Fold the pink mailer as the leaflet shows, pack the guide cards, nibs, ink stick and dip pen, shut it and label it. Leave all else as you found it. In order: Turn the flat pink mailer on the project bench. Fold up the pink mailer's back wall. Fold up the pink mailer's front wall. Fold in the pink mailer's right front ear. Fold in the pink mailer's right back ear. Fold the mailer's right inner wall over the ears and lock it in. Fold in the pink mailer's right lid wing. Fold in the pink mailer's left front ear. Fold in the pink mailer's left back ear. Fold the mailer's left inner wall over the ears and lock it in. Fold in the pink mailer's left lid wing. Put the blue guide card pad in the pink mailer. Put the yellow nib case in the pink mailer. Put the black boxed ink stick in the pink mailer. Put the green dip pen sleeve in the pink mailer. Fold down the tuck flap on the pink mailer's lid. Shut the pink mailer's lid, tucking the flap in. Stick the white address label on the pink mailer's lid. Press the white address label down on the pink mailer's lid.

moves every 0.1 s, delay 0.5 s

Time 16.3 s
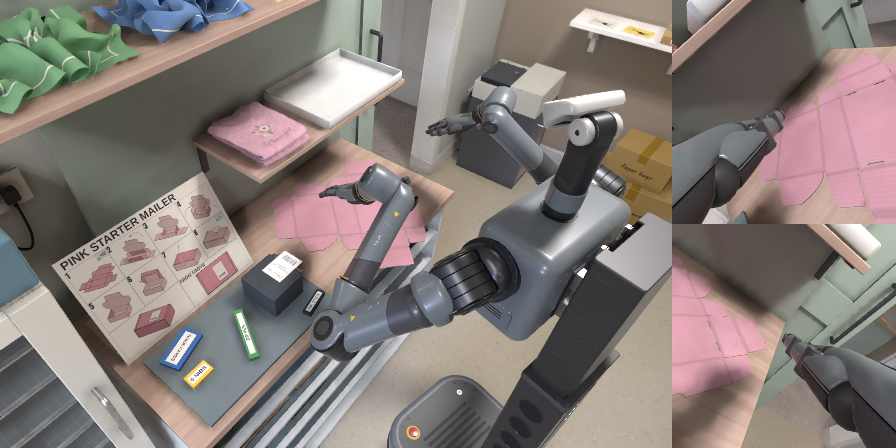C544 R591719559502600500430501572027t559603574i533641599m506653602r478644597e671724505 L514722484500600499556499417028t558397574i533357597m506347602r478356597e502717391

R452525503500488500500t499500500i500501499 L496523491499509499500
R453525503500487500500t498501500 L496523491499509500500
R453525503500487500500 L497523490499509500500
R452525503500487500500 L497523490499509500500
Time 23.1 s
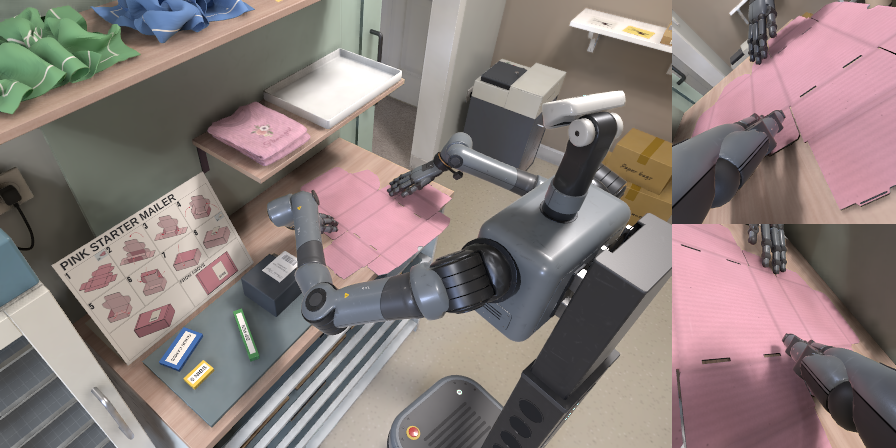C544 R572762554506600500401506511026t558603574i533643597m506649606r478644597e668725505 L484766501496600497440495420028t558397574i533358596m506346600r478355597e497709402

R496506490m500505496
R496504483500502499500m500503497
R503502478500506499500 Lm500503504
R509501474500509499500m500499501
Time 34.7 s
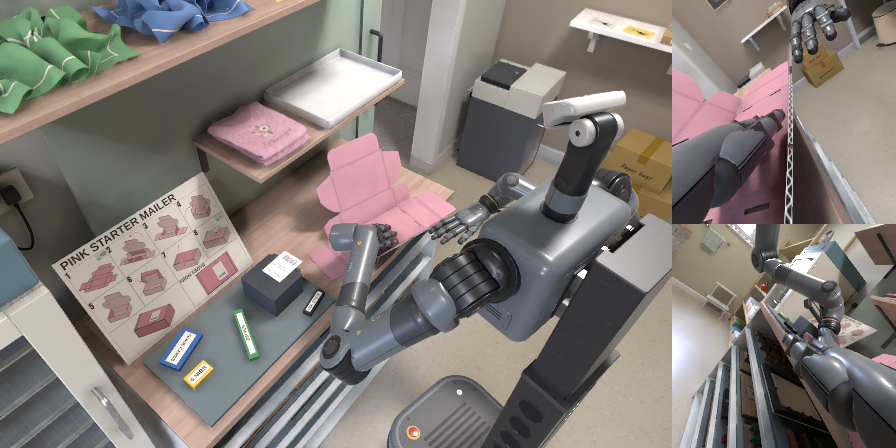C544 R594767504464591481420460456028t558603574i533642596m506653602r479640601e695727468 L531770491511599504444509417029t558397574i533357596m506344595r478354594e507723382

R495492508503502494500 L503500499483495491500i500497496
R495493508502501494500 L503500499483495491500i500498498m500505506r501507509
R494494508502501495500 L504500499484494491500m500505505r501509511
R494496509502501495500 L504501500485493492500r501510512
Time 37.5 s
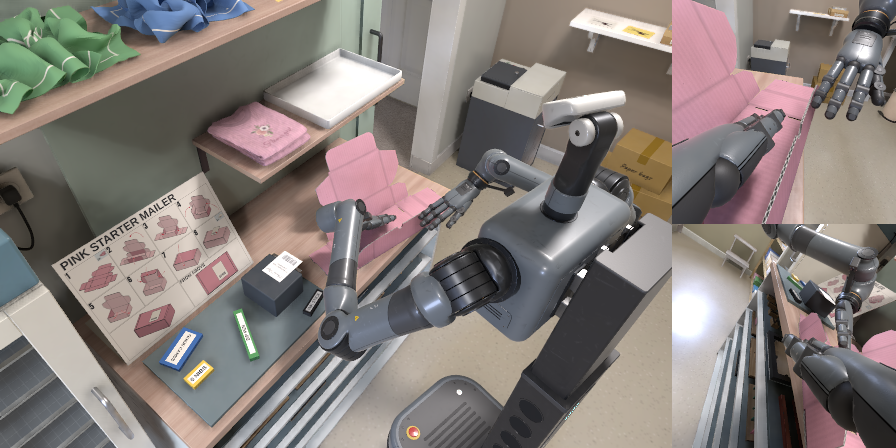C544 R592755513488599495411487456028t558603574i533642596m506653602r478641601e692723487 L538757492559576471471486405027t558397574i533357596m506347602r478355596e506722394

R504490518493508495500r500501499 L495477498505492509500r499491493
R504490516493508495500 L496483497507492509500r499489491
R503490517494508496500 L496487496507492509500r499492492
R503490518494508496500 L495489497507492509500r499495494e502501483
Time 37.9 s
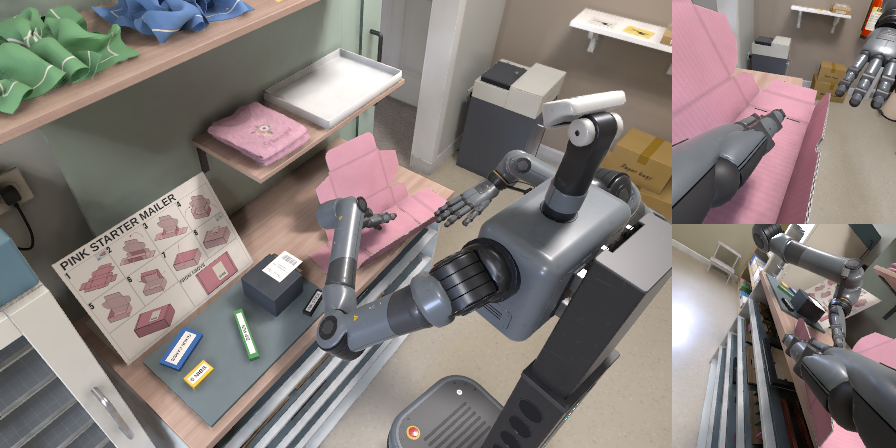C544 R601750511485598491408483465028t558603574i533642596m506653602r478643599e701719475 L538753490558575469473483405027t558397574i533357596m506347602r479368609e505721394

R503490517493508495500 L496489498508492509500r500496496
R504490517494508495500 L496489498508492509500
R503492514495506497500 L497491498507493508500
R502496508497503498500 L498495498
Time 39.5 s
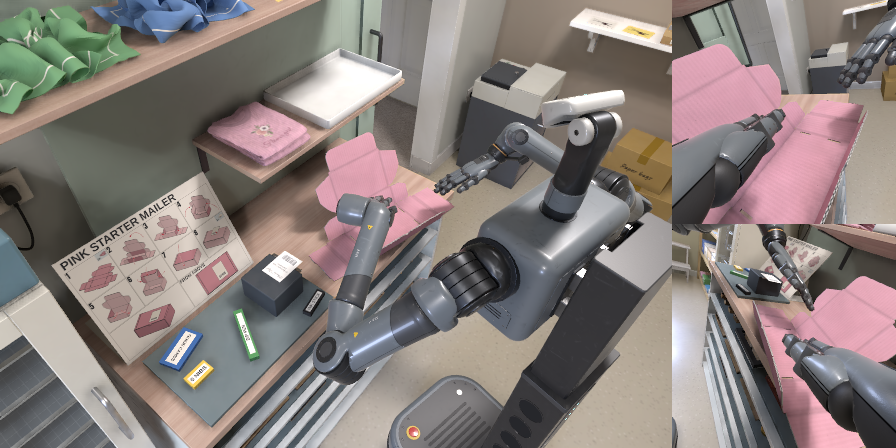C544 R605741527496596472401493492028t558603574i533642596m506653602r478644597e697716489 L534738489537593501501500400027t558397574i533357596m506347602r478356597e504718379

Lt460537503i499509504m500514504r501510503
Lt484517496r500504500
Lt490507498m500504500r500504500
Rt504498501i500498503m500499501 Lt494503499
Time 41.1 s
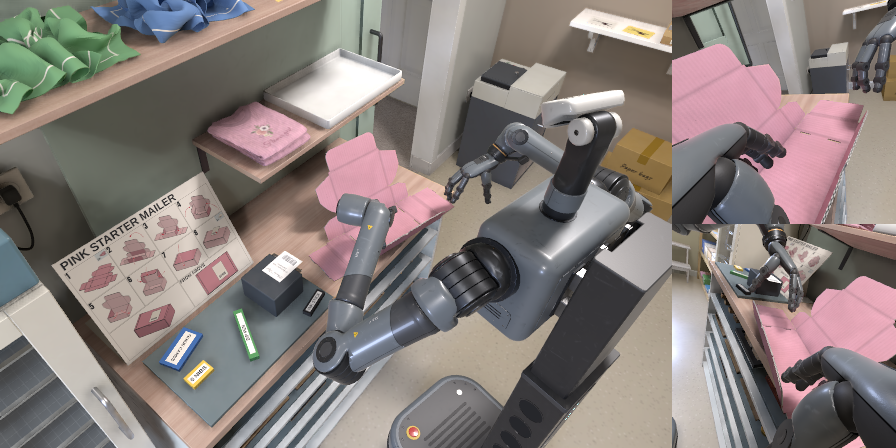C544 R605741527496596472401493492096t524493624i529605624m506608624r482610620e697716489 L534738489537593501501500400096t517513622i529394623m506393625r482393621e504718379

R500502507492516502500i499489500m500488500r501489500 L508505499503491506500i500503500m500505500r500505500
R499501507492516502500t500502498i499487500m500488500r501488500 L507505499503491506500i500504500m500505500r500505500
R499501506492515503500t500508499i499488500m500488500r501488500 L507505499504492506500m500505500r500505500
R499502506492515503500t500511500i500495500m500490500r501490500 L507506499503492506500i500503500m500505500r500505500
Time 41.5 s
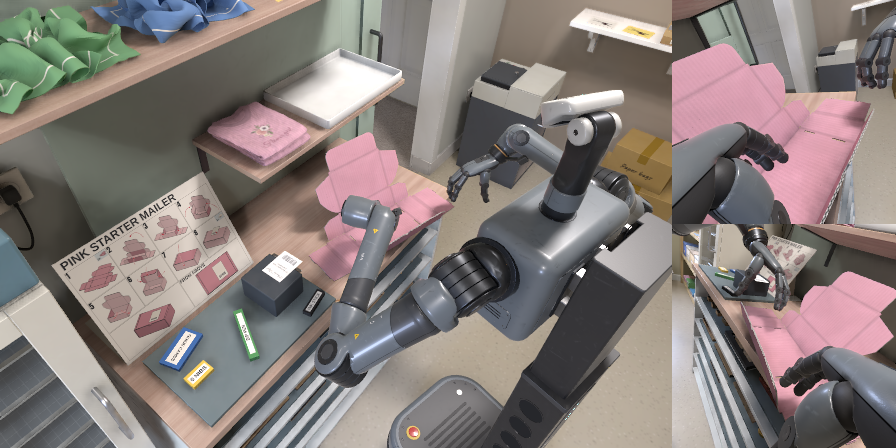C544 R604741528490594468400491504083t517498624i528596625m506598624r483598621e697717487 L534739489533594504507502400093t517510623i528402625m506398625r482398621e505719378

R499502506492516503500t500512500i500497500m500495500r500495500 L507505499503492507500i500504500m500505500r500505500
R499502506493515503500t500502500i500498500m500499500r500497500 L507505499503491507500t499506499m500505500r500505500
R499502506493515503500t501511499i499491499m500497499 L507505499503491506500i500504500m500505500r500505500
R499502506492515503500t500502500i500499500m500499500 L506505499503492506500i500504500m500505500r500505500
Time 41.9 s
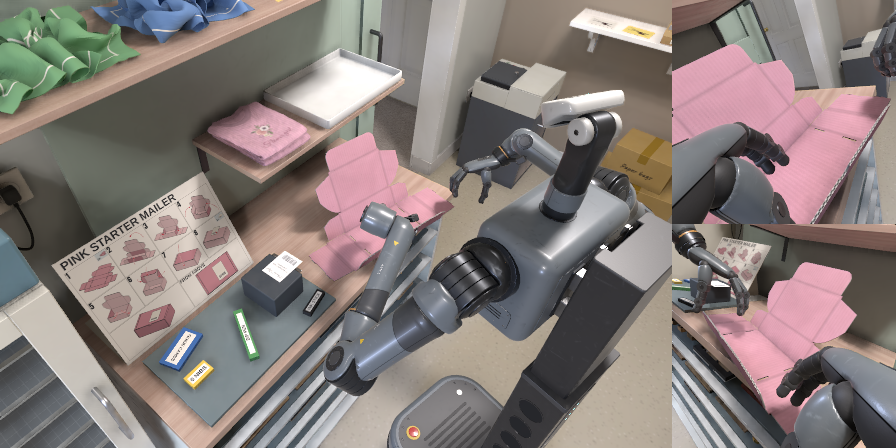C544 R603741531478589460405490528061t517505624i527580625m506583625r484584621e697720482 L537741489523596513520508402083t517505624i528407625m506404625r483404621e509723376

R498502506491515503500t500507500i500497500m500497500 L507506499503492506500i500504500m500505500r500505500
R498503506491514504500t500499500i500504500m500500501 L507506499503491506500i500504500m500505500r500505500
R498504505491513505500t500499500 L507506499503492506500i500504500m500505500r500505500
R497505505490513506500i500503500m500501500 L507505499503492507500i500504500m500505500r500505500
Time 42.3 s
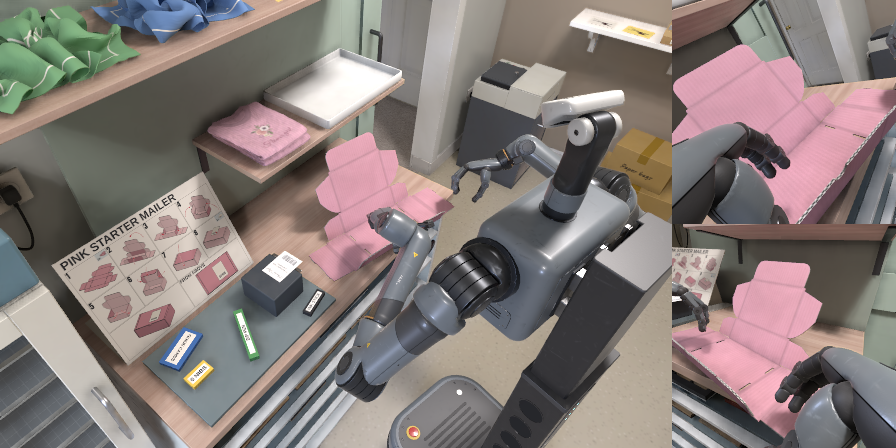C544 R602742533466583456413490548044t517515624i526576625m506577625r485577621e697722477 L540744489513597519530514406079t517505624i527411625m506409625r483409621e515728375

R495506505489511508500 L507505499503492507500i500504500m500505500r500505500
R493508504489509509500 L507507499503491506500i500505500m500505500r500505500
R492510504489507511500 L506508501503492505500i500505500m500505500r500505500
R491511503490504513500 L504509502503494505500i500505500m500505500r500505500
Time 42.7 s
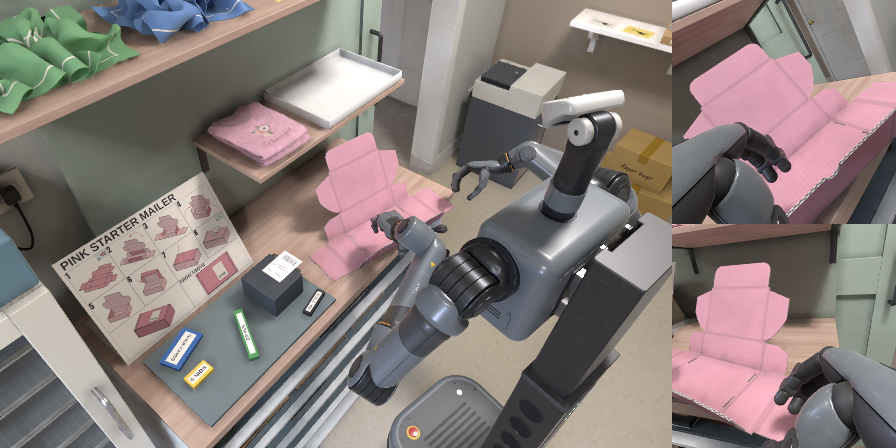C544 R601743536451574455428495570037t517520623i526573624m506574625r485576621e697725472 L543746489500597524542522412076t517509623i527416625m506416625r484416621e521733375

R490511502490501514500 L502511502502496504500i499506500m500505500r500505500
R490512501490500514500 L501512502501497502500i499506500m500505500r500505500
R493509501493500510500 L500509502501498501500i499506500m500505500r500505500
R497504500497500505500 L500504501i499506500m500505500r500505500
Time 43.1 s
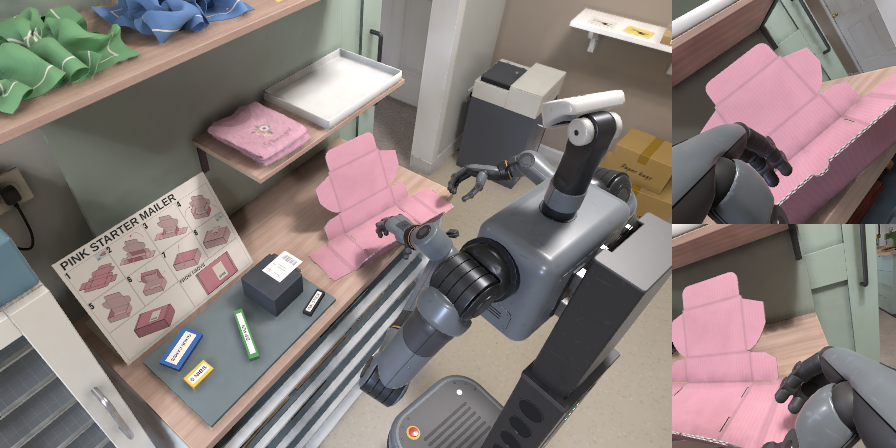C544 R598745538435559452441500580040t517519623i526575624m506575625r485576621e693729467 L545749489487595528550531419070t517509623i526421625m506422625r485422621e528737377

L500501500i499506500m500505500r500505500
Li499506500m500505500r500505500
Li499507500m500505500r500505500
Li499507500m500505500r500505500
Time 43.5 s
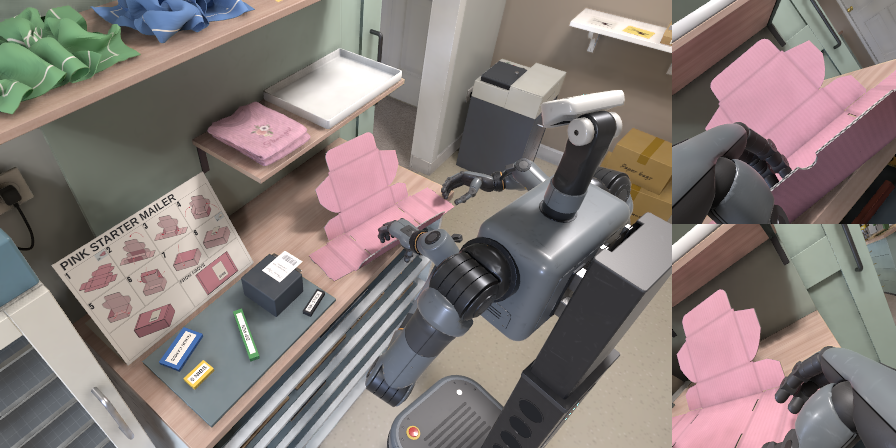C544 R593750538424537446442500582040t517519623i526575624m506575625r485576621e686734465 L546753490480594529553535423064t517509623i526428625m506428625r485429621e531739377

Li499507499m500505500r500505500
Li499507499m500505500r500505500
Li499506500m500505500r500505500
Li500505500m500506500r500505500
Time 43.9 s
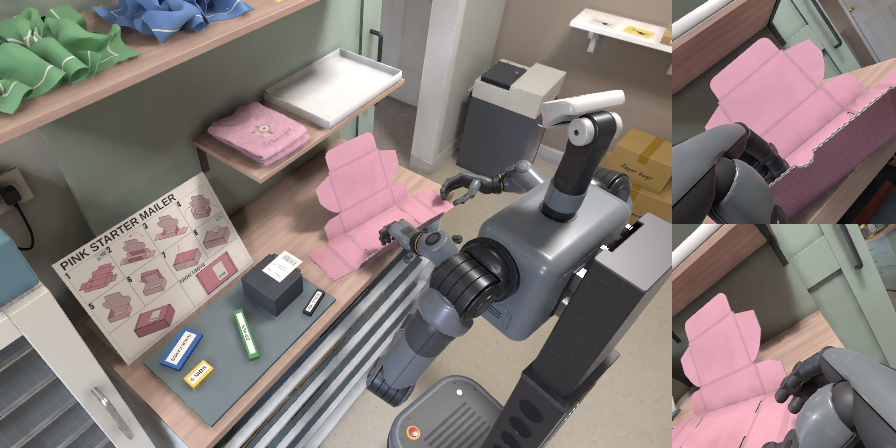C544 R593750538423534446442500582040t517519623i526575624m506575625r485576621e685735465 L546754490480593530553536423057t517509623i525436625m506435625r486435621e531739377

Li500499500m500506500r500505500
Lm500506499r500505500
Lt500488503i499506498m500501499r500505500
Lt501477503i499514495m500503497r501506500
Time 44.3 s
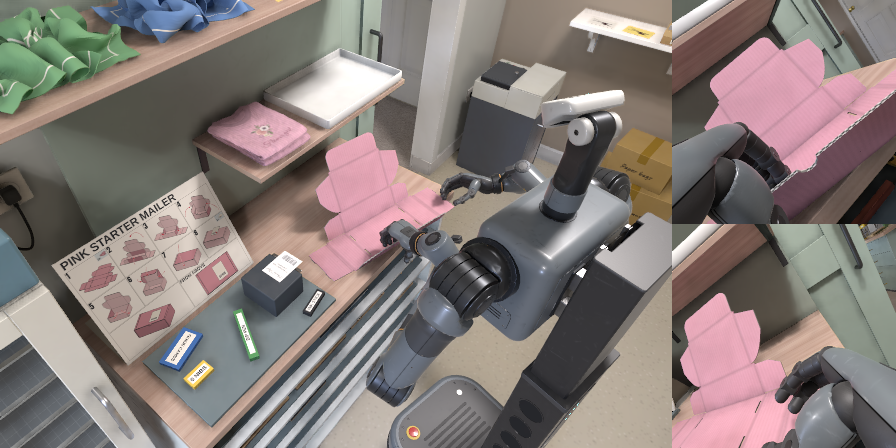C544 R593750538423534446442500582040t517519623i526575624m506575625r485576621e685735465 L546754490480593530553536423050t517509623i524444625m506441625r486441621e531739377

L499500507500502500500t501466502i498519493m500505496
L497500518500504500500t501471500i499515493m500506497e492499516
L496500523498505499500t501481498r500497500
L496501521494504497500t502477491i499507497m500510498r500501500
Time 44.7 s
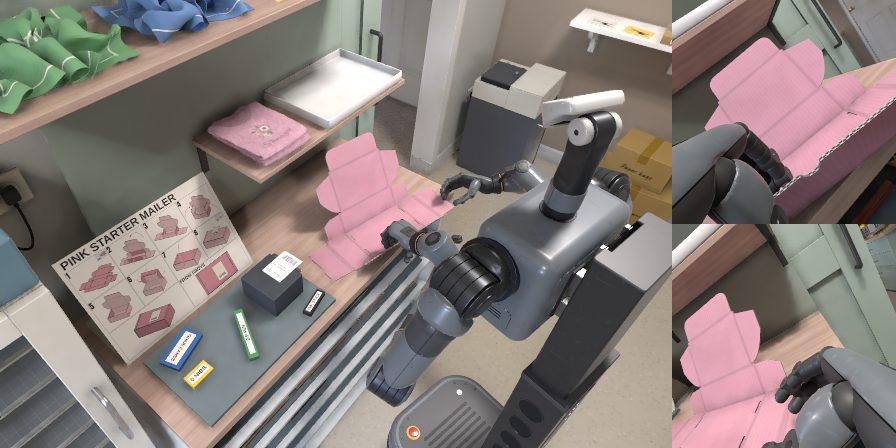C544 R593750538423534446442500582040t517519623i526575624m506575625r485576621e685735465 L546754490480593530553536423046t517509623i524444625m506447625r487447621e531739377

L495501517490503494500t502474489m500508499
L495500512487501492500t502477490i499508496
L495500509485500492500t502478492i499509495
L495499508485500492500
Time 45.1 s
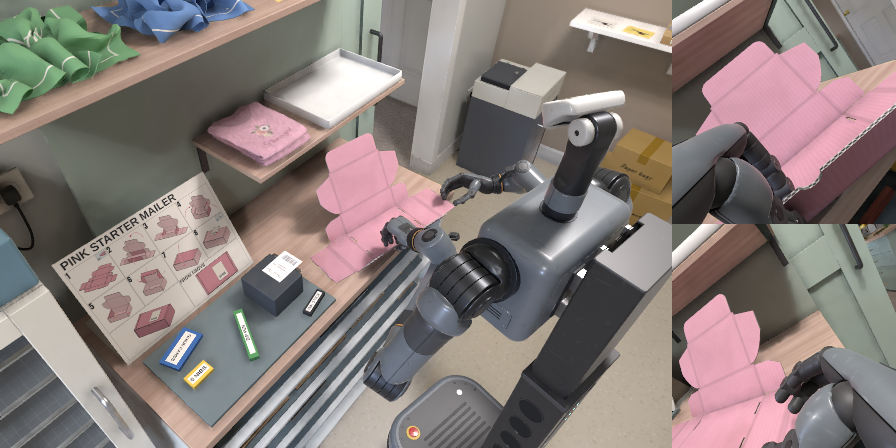C544 R593750538423534446442500582040t517519623i526575624m506575625r485576621e685735465 L545754495481593530550536421004t517478626i523462618m506453621r487452621e530739380

L497499506489500494500
L499499502495500497500
hold
hold
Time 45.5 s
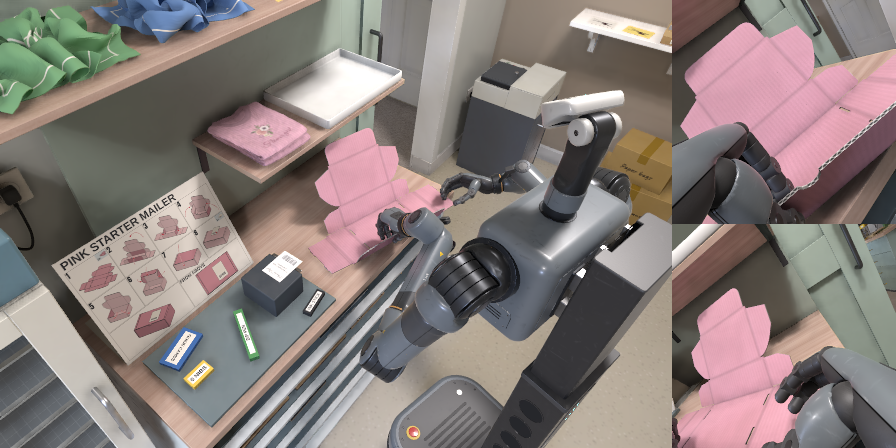C544 R593750538423534446442500582040t517519623i526575624m506575625r485576621e685735465 L543754501492599515551517415000t517476623i523462620m506461620r487453621e529739391

hold
hold
R482502485500499500500 L500502500
R465504473500498500500 L500504500
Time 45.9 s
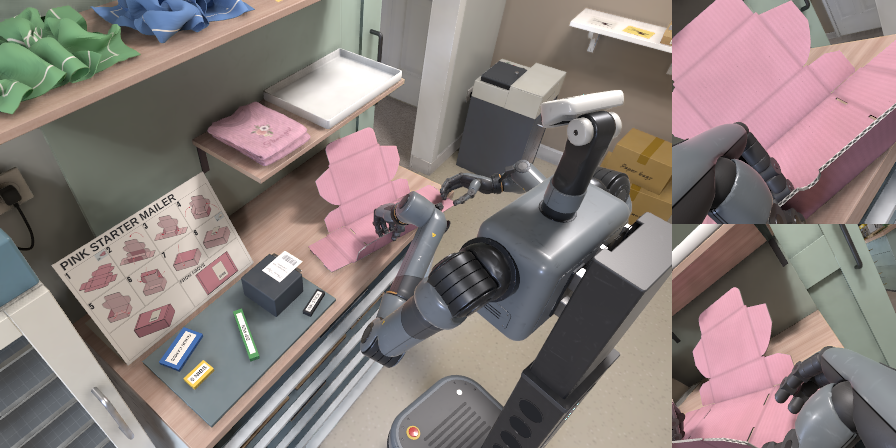C544 R593750538423534446442500582040t517519623i526575624m506575625r485576621e685735465 L542754502500600502551502414000t517476623i523463619m506461620r487453621e529738399

R462503489 L500505500
R463501511 L500505500499501500500
R462501516500499500500 Li499509495
R460501508 L500505500
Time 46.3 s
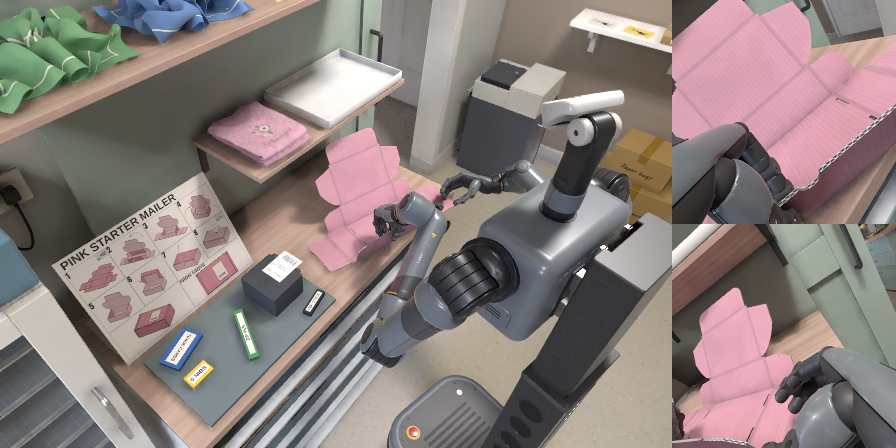C544 R592750538423534446442500582040t517519623i526575624m506575625r485576621e685735465 L542754502499600502551502414000t517476623i523463619m506461620r487453621e529738399

R463500492 L500505499
R470499479t500502500
R479499473t500502500
R487500474
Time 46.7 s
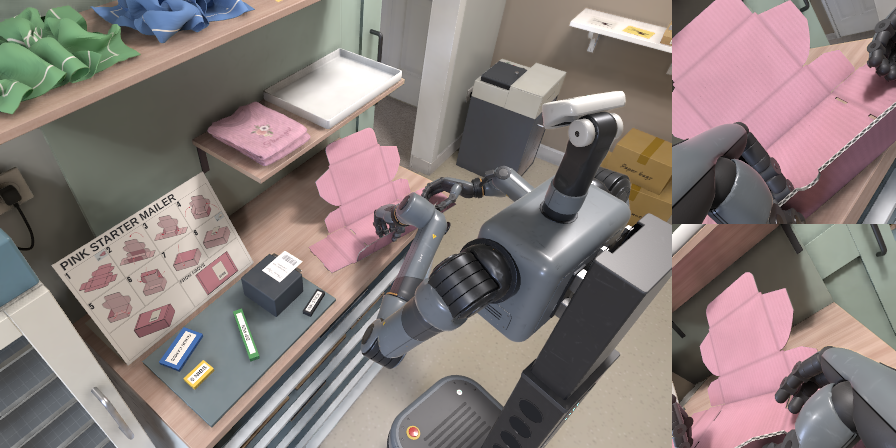C544 R578751534424534444441500580041t517518623i526575624m506575625r485576621e679738467 L542755502500600503551502414000t517476623i523463619m506461620r487453621e529738399

R494500484
R501500498
R516499517
R531498533 Li499509494
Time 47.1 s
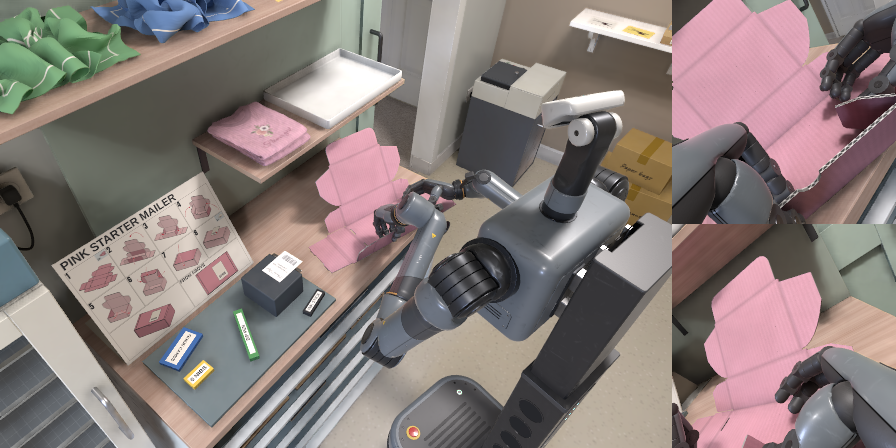C544 R561751530425534443440500580040t517519623i526575624m506575625r485576621e672740471 L542755502500600502551502414000t517477623i523464619m506461620r487453621e529738399

R538498539t500498500e509493515
R538498540t500499500e506494516
R530498543
R518498548
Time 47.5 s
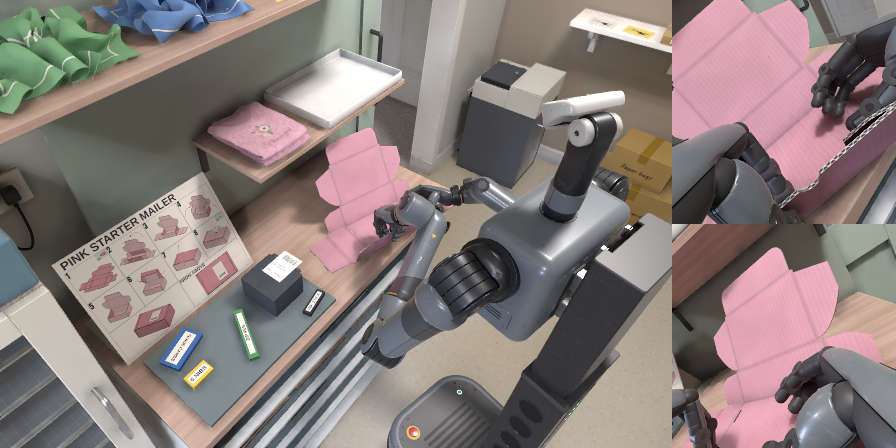C544 R560751525425534444440500580039t517520623i526575624m506575625r485576621e672741467 L542755502500600502551502414000t517477623i523464619m506461620r487453621e529738399

R498500549
R478501547
R468501546
R465502541 Lt502477493i499510493
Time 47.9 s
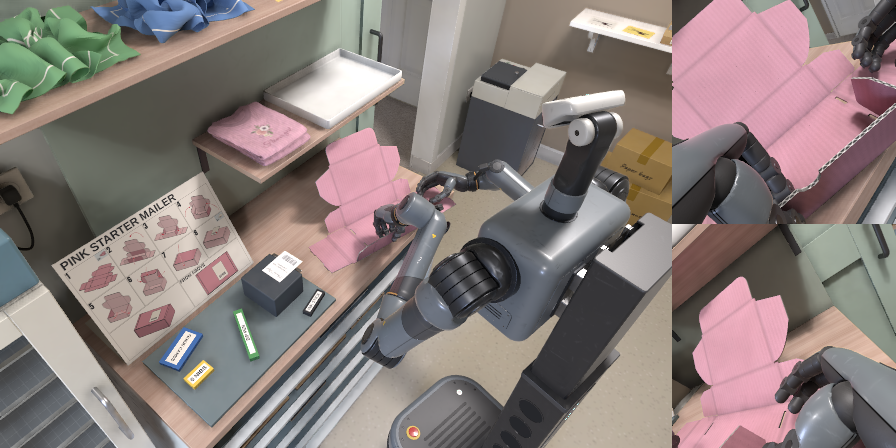C544 R576750543425534444440500580040t517519623i526575624m506575625r485576621e676738474 L542755502500600502551502414000t517477623i523463619m506461620r487453621e529738399

R461503529501501499500
R460504513
R473504490
R489504470
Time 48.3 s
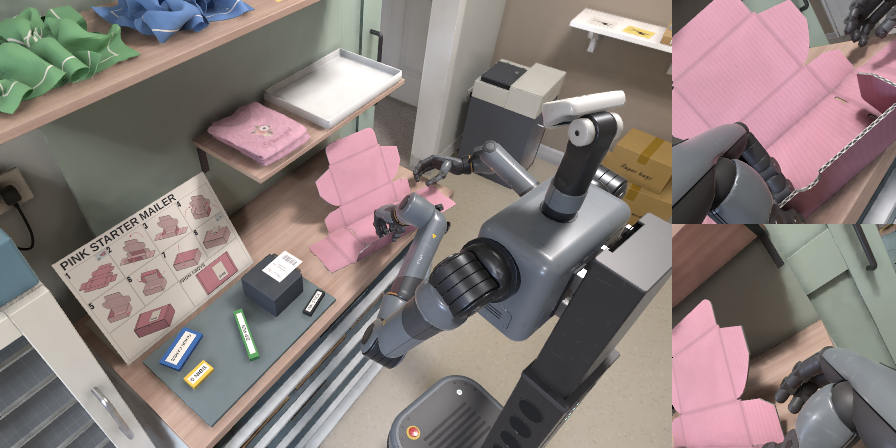C544 R572749564425533443440500580040t517519623i526575624m506575625r485576621e667735490 L542755502500600502551502414000t517477623i523463619m506461620r487453621e529738399

R505503461
R510501460
R497500463t500499500
R480500469 Lt502478494i499511493
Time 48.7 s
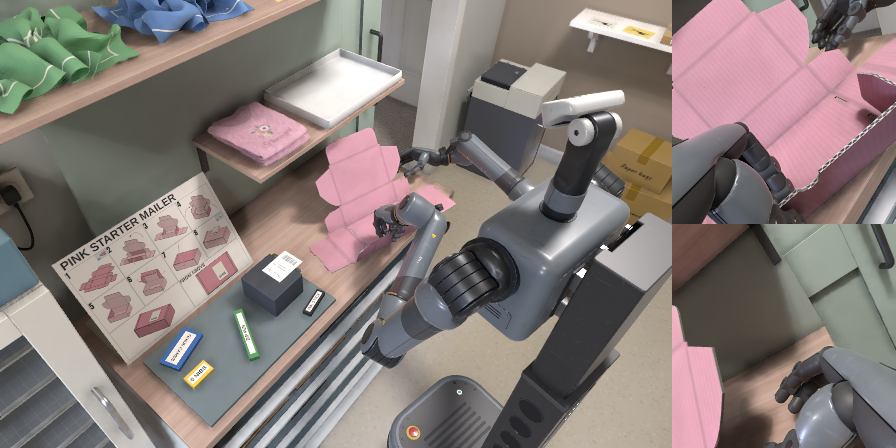C544 R556750574425534443440500580040t517519623i526575624m506575625r485576621e651730503 L542755502500600502551502414000t517477623i523463619m506461620r487453621e529738399

R468500481t501498500
R464500493
R466500503t501498500
R471501506t501499501
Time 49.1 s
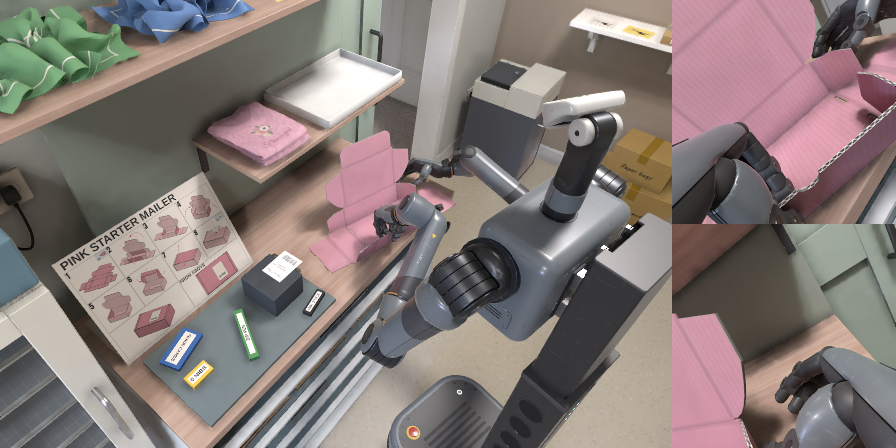C544 R558751557424535445441500581039t517520623i526575624m506575625r485576621e659736492 L542755502500600502551502414000t517476623i523463619m506461620r487453621e529738399

R482501505
R496500500 Li499512492
R519500491
R539499486t500502500
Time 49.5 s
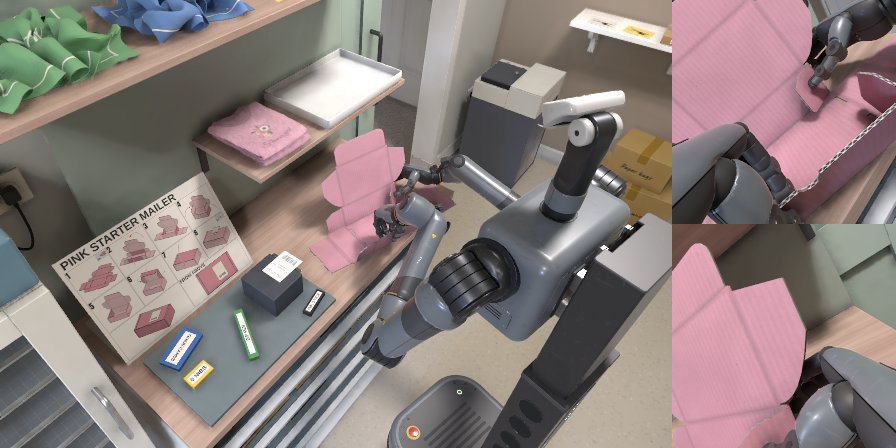C544 R545751550425534444440500580041t517518623i526575624m506575625r485576621e656739489 L542755502500600502551502414000t517477623i523463619m506461620r487453621e529738399

R549498495
R550496508
R548496519i500498500
R545497526i500499500
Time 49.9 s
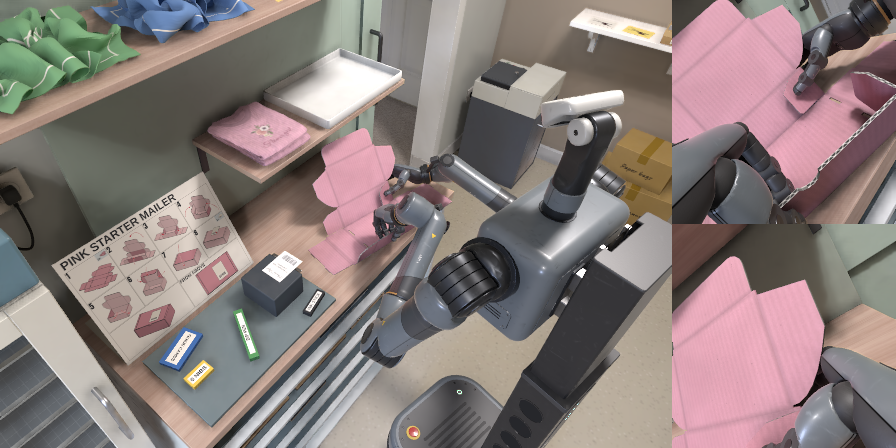C544 R539752552425534444440500580042t517517624i526575624m506575625r485576621e650738491 L542755503500600502551502414000t517477623i523463619m506461620r487453621e529738399

R542499530500496499500
R540502531501493497500 Li499513492
R540504533503491496500
R536506531503490496500
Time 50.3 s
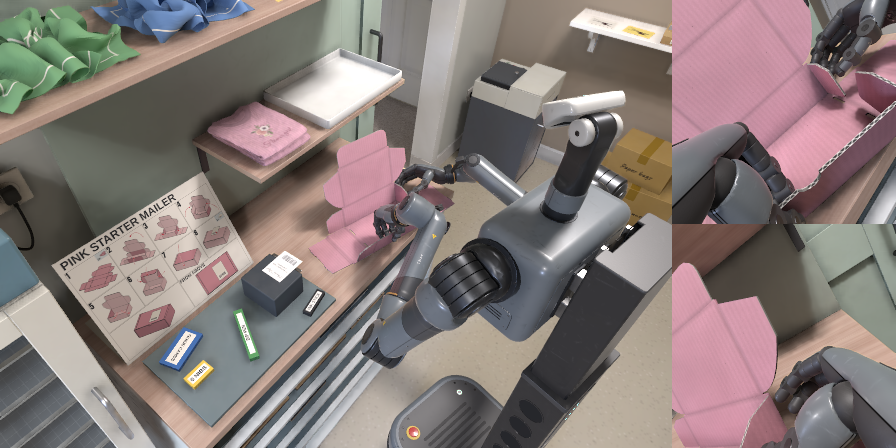C544 R561750551424535444441500580041t517518624i526576624m506575625r485576621e663739486 L542755502499600502551502414000t517477623i523463619m506461620r487453621e529738399

R521503519502494497500
R507501507
hold
R499500500500500500500
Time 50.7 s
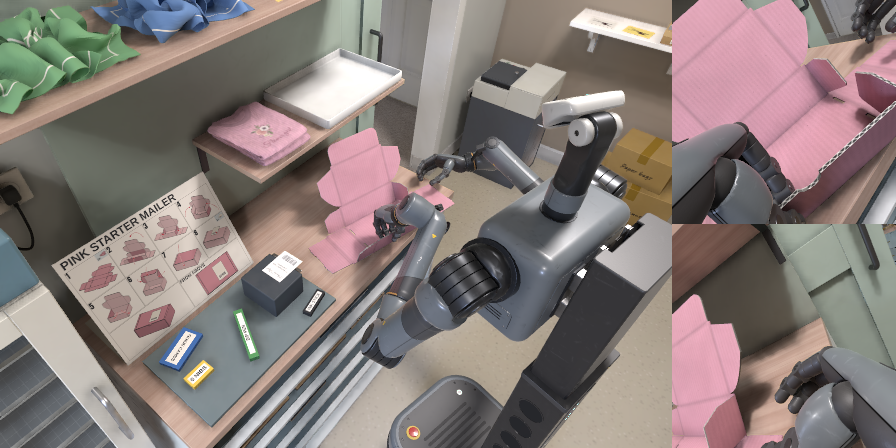C544 R577750563428536441437500577040t517518624i526575625m506575625r485576621e668734492 L542755502500600502551502414000t517477623i523464619m506461620r487453621e529738399

R499500500
Li499513491
hold
R499501500t500495499i500505500m500505500r500505500 L499501499500500498500
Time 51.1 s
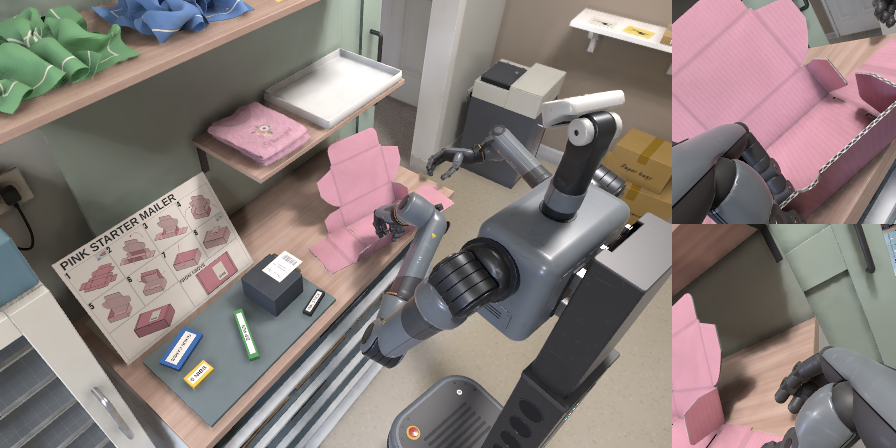C544 R588751571435541436430500571040t517518624i526575625m506575625r485576621e667728501 L542755502500600502551502414000t517477623i523464619m506461620r487453621e529738399

R498501501t500489499i501511500m500511500r499510500 L496495498500501494500
R497501502t500485500i501515500m500515500r499514500 L494488498500501492500e496498497
R497501502t500483500i502517500m500517500r499517500 L494484498501501491500e496498499
R497502501t500485501i501514501m500517500r498517500 L495484498501501491500
R497502501t500488500r499511500 L494485498501501491500
